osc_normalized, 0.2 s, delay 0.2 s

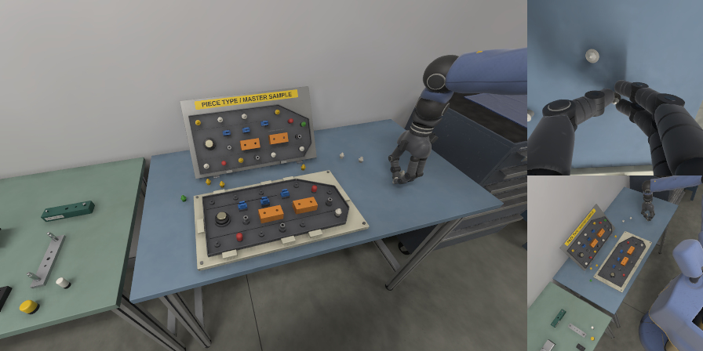R 726 -513 25, -7 -1 -100, -97 -22 7, 0, tips 0 -12 176, 15 8 176, -15 12 178. Head -2 43. Camera 139 -10 594, 73 -2 -68, -3 -100 -1

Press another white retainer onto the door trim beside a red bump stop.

[-0.002, -0.002, 0.030, 0.000, 0.000, 0.000, 1.00, 0.000, 0.000, 0.000, 0.000, 0.000, 0.000, 0.000, 0.000, 0.000, 0.000, 0.000]
